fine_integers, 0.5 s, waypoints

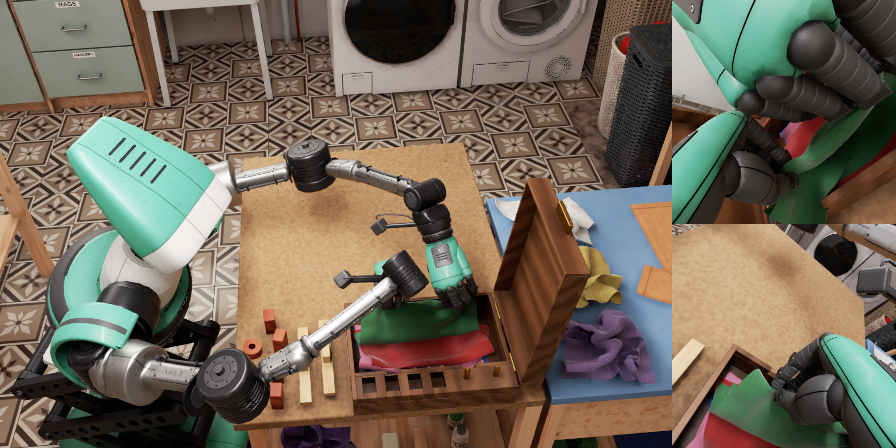R 605 -4 102, -4 -3 -100, -24 97 -2, 0, tips 14 46 122, 22 56 126, 3 47 125, -12 47 122, -28 49 110. L 734 34 88, 31 6 -95, -23 97 -1, 0, tips 14 -37 125, 19 -50 125, 4 -49 126, -12 -47 122, -27 -49 109. Base. Camera 716 -871 1171, -16 70 -70, 98 18 -4
60504,-399,10199,3739,-30786,434,0,1407,4638,12245,2176,5587,12552,341,4749,12451,-1237,4660,12191,-2772,4895,10959,73362,3400,8796,-3357,28043,324,0,1442,-3701,12497,1931,-5014,12533,353,-4904,12616,-1236,-4731,12181,-2738,-4939,10945,0,0,0

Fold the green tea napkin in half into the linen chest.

60908,-2377,8828,3730,-30813,1249,0,1664,5731,11777,2050,4620,12190,401,4483,12331,-1237,4742,12190,-2768,4891,10959,73708,2073,7442,-3239,28008,-373,0,1707,-5674,11802,1946,-3909,12109,445,-4198,12300,-1234,-4768,12183,-2736,-4934,10945,2,-9,2
